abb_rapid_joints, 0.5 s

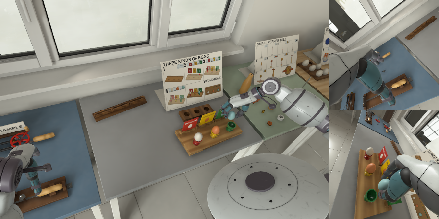R joints 93 85 -50 111 114 -67 -43, 622 -420 143, 3 1 -100, 45 89 3, 35, tips 21 29 153, 30 84 155, 6 84 154. L joints 49 70 25 122 74 -98 23, 579 507 261, 0 0 -100, -100 0 0, 119, tips 21 14 152, 30 -130 154, 6 -130 154. Torso joints 277. Base. Camera 110 312 1022, 57 -34 -75, -41 -91 10
T_ROB_R: MoveAbsJ [92.7,85.0,-49.6,110.7,113.9,-66.9,-42.6], vmax, fine, tool0;
T_ROB_R: g_MoveTo 34.6;
T_ROB_R: Set_thumb [20.9,29.2,153.1];
T_ROB_R: Set_index [29.8,84.1,154.7];
T_ROB_R: Set_middle [5.8,84.2,154.2];
T_ROB_L: MoveAbsJ [48.7,70.5,24.6,122.2,74.3,-98.2,22.9], vmax, fine, tool0;
T_ROB_L: g_MoveTo 119.0;
T_ROB_L: Set_thumb [21.4,13.5,151.9];
T_ROB_L: Set_index [29.9,-129.6,153.6];
T_ROB_L: Set_middle [5.8,-130.1,154.5];
Set_torso [277.3];
Set_base [0.0,0.0,0.0];

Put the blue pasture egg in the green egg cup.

T_ROB_R: MoveAbsJ [89.3,88.2,-51.2,111.4,115.2,-64.3,-45.6], vmax, fine, tool0;
T_ROB_R: g_MoveTo 19.8;
T_ROB_R: Set_thumb [22.0,41.7,150.5];
T_ROB_R: Set_index [29.3,74.9,152.6];
T_ROB_R: Set_middle [5.9,81.5,153.2];
Set_base [-0.1,-0.1,0.0];
